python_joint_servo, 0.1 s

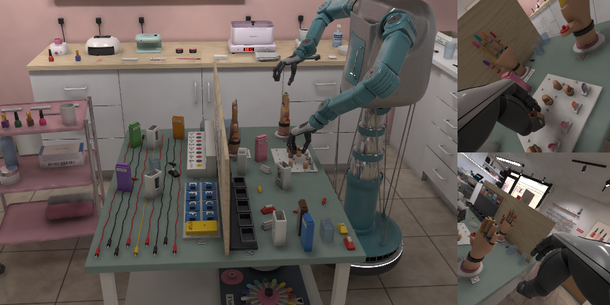R joints 49 75 -90 129 -24 -25 101, 385 -196 207, 28 36 -89, 84 36 41, 58, tips 15 10 124, 21 83 125, 4 83 125. L joints 57 59 -106 109 5 -38 80, 384 248 56, 0 0 -100, -95 32 0, 13, tips 16 -32 124, 21 -58 125, 4 -62 125. Torso joints 417. Base. Camera 765 1960 921, -5 -89 -45, -100 5 0
right.servo_j([0.863, 1.312, -1.575, 2.254, -0.414, -0.439, 1.768])
right.gripper.move(0.058)
right.move_thumb(0.015, 0.010, 0.124)
right.move_index(0.021, 0.083, 0.125)
right.move_middle(0.004, 0.083, 0.125)
left.servo_j([1.000, 1.028, -1.856, 1.906, 0.086, -0.663, 1.400])
left.gripper.move(0.013)
left.move_thumb(0.016, -0.032, 0.124)
left.move_index(0.021, -0.058, 0.125)
left.move_middle(0.004, -0.062, 0.125)
torso.move(0.417)
base.move(0.000, 0.000, 0.000)

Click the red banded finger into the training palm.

right.servo_j([0.862, 1.311, -1.575, 2.253, -0.415, -0.439, 1.769])
left.servo_j([1.058, 0.937, -1.854, 2.009, 0.152, -0.887, 1.457])
left.gripper.move(0.000)
left.move_thumb(0.016, -0.039, 0.122)
left.move_index(0.020, -0.054, 0.123)
left.move_middle(0.004, -0.058, 0.124)
